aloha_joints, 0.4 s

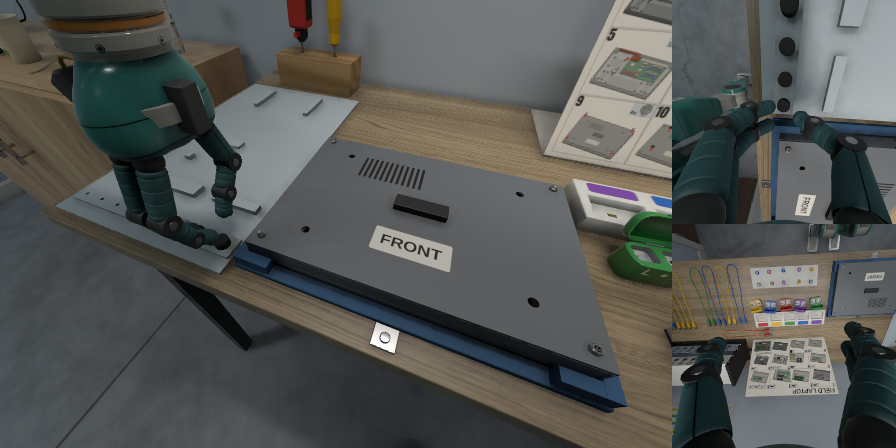R joints 150 92 -101 89 -61 115 119, 398 -388 484, 0 0 -100, 0 100 0, 126, tips 0 -75 146, 12 74 147, -12 74 147. L joints 86 74 -96 138 -110 67 86, 294 217 46, -4 0 -100, 100 0 -4, 19, tips 0 19 145, 12 -17 147, -12 -18 147. Torso joints 454. Base. Head 22 49. Camera 179 29 237, 61 24 -75, 37 -93 0
[1.507, 1.294, -1.676, 2.407, -1.913, 1.166, 1.504, 0.15, 0.000, 0.019, 0.145, 0.012, -0.017, 0.147, -0.012, -0.018, 0.147, 2.614, 1.609, -1.770, 1.556, -1.063, 2.006, 2.082, 1.00, 0.000, -0.075, 0.146, 0.012, 0.074, 0.147, -0.012, 0.074, 0.147, 0.454, 0.000, 0.000, 0.000, 0.379, 0.851]

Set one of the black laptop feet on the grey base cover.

[1.472, 1.267, -1.688, 2.371, -1.951, 1.156, 1.502, 0.15, 0.000, 0.019, 0.145, 0.012, -0.018, 0.147, -0.012, -0.018, 0.147, 2.614, 1.609, -1.769, 1.557, -1.063, 2.006, 2.082, 1.00, 0.000, -0.075, 0.146, 0.012, 0.074, 0.147, -0.012, 0.074, 0.147, 0.454, 0.000, 0.000, 0.000, 0.379, 0.851]
